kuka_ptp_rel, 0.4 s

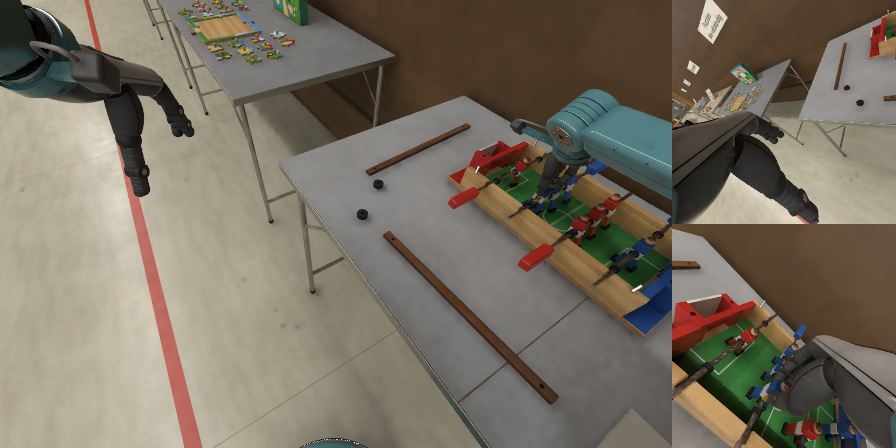R joints 87 37 -87 57 47 -74 81, 667 -406 105, -2 -1 -100, 60 -80 -1, 13, tips 15 31 124, 21 59 125, 4 58 126. L joints 86 59 -49 131 71 -103 61, 447 244 319, -3 0 -100, -100 0 3, 96, tips 15 12 123, 21 -106 124, 4 -106 125. Torso joints 265. Base. Camera 161 6 555, 63 5 -77, 8 -100 0

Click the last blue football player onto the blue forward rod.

R: PTP_REL {A1 -0.45, A2 -0.19, A3 0.00, A4 0.13, A5 -0.32, A6 0.11, A7 0.53}
R: GRIP(0.0)
